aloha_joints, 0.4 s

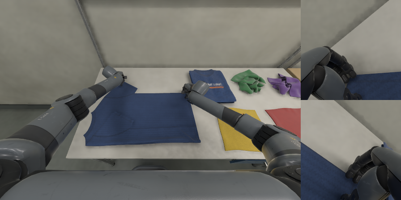R joints 28 46 -52 82 24 -43 53, 640 -262 840, 1 1 -100, 100 -1 1, 31, tips 16 23 123, 26 70 125, 6 71 124, -15 71 121. L joints 53 25 -61 37 43 -33 37, 761 232 845, 1 0 -100, -100 -1 -1, 32, tips 17 -23 124, 26 -71 125, 6 -71 124, -15 -71 121. Torso joints 762. Base. Head 0 55. Camera 122 0 1506, 57 0 -82, 0 -100 0
[0.924, 0.432, -1.073, 0.653, 0.756, -0.575, 0.651, 0.33, 0.017, -0.023, 0.124, 0.026, -0.071, 0.125, 0.006, -0.071, 0.124, -0.015, -0.071, 0.121, 0.497, 0.810, -0.910, 1.433, 0.413, -0.751, 0.928, 0.33, 0.016, 0.023, 0.123, 0.026, 0.070, 0.125, 0.006, 0.071, 0.124, -0.015, 0.071, 0.121, 0.762, 0.000, 0.000, 0.000, -0.001, 0.959]

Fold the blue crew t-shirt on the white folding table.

[0.933, 0.407, -1.079, 0.605, 0.774, -0.556, 0.631, 0.33, 0.017, -0.023, 0.124, 0.026, -0.071, 0.125, 0.006, -0.071, 0.124, -0.015, -0.071, 0.121, 0.496, 0.801, -0.913, 1.417, 0.407, -0.742, 0.927, 0.33, 0.016, 0.022, 0.123, 0.025, 0.071, 0.124, 0.006, 0.070, 0.124, -0.015, 0.071, 0.121, 0.762, 0.000, 0.000, 0.000, 0.000, 0.959]
